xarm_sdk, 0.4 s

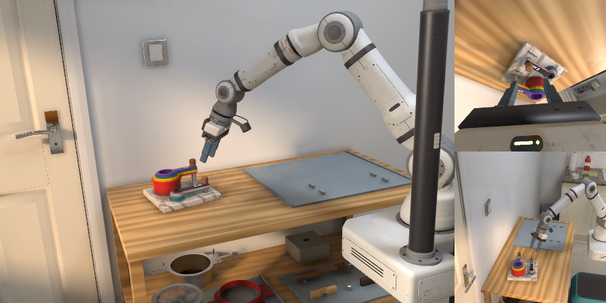R 557 436 148, 26 30 -92, -75 66 0, 53. Base. Camera -833 854 571, 91 -32 -27, -34 -94 -6
arm.set_servo_cartesian([556.7, 435.7, 148.4, 179.7, 23.4, -131.8])
arm.set_gripper_position(407)
base.move(0.0, 0.0, 0.0)

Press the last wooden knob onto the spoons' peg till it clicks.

arm.set_servo_cartesian([534.9, 416.7, 186.5, 179.8, 23.3, -131.7])
base.move(-0.1, 0.0, 0.0)
